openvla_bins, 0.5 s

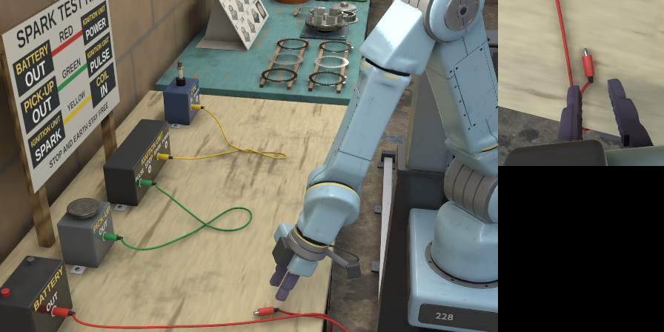R 55 209 1066, -39 84 38, -22 -49 84, 27. Base. Camera 1619, -1 -87 -50

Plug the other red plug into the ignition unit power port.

115 155 141 128 130 129 94 128 128 128
